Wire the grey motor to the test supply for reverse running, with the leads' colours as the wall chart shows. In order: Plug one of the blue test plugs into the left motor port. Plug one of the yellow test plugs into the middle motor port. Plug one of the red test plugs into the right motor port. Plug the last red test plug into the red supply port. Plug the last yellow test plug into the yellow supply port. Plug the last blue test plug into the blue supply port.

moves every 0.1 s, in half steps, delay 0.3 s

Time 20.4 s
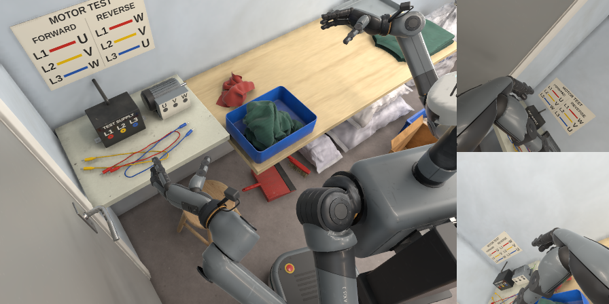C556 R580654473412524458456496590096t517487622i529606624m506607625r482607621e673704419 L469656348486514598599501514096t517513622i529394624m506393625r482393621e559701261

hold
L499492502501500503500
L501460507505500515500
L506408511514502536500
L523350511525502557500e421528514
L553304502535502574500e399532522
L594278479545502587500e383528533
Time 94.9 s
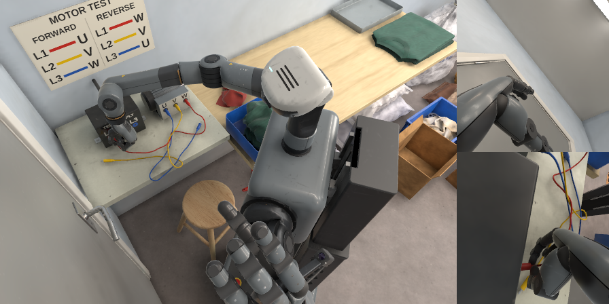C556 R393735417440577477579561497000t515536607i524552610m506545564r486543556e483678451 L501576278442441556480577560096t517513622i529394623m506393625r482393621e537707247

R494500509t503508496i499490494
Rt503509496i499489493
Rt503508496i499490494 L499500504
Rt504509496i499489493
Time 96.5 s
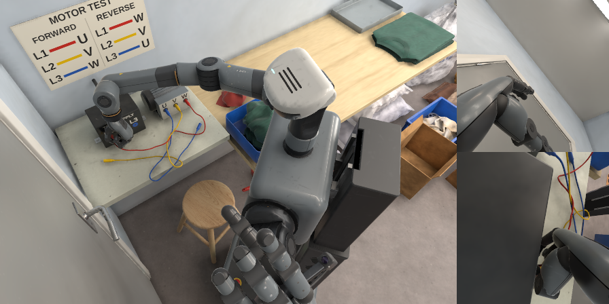C556 R389735419440577477579561497000t514538607i524553610m506545564r486543556e480677448 L502576277442441556480577560096t517513622i529394623m506393625r482393621e538707247

R504500500
R504500500
R503500499 L504500500
hold
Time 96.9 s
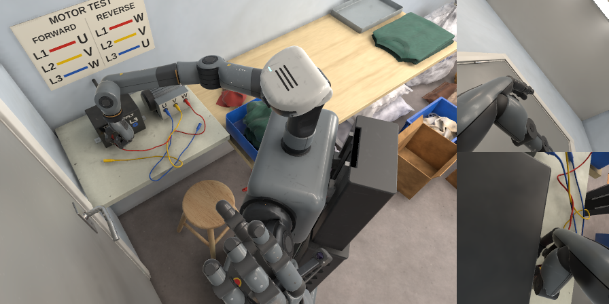C556 R390735419440576478579561496000t514537607i524551610m506545564r486543556e481677449 L500576279442441557480577560096t517513622i529394623m506393625r482393621e538707247

hold
Rt504509496i499490493
Rt504506497i500495495m500499502r500499502 L503500499
Rt503498499i500505498m500498507r500499505
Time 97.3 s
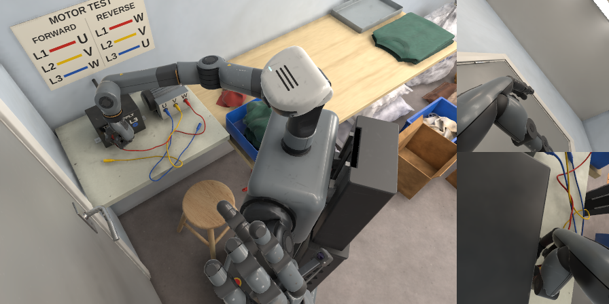C556 R390735419440577478579561496000t514537607i524551610m506545564r486543556e481677449 L501576279442441557480577560096t517513622i529394623m506393625r482393621e537707247

Rt502493501i501512499m500500508r500497508
Rt502492501i501512500m500501507r500499506
Ri501508501m500500505r500499505
Rt501496500r500499503
Rt500500499r500499502
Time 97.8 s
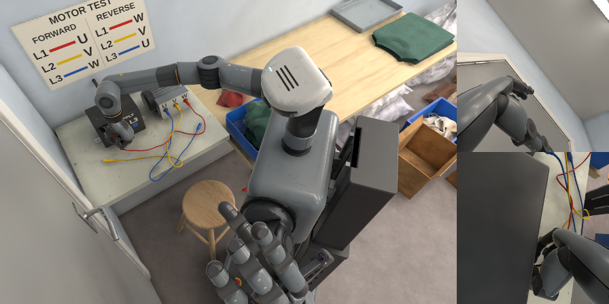C556 R390735418440577477579561497000t516534607i525556608m506544570r487542561e481677449 L501576278442441556480577560096t517513622i529394623m506393625r482393621e537708247

Rt500501500
Rt500501500 L500500500
hold
R504496500
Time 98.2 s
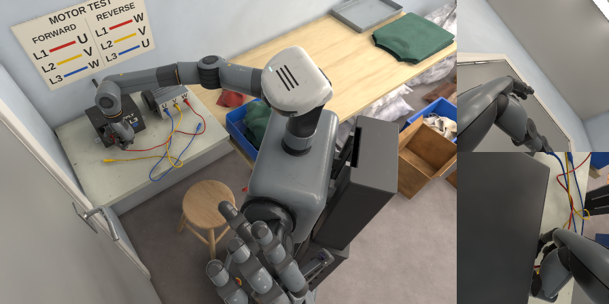C556 R390735419440577478579561497009t517528607i525564609m506544575r487540566e481677449 L501576279442441556480577560096t517513622i529394623m506393625r482393621e537708247

R509490499
R515478495
R520468487504500501500
R515464474507502503500
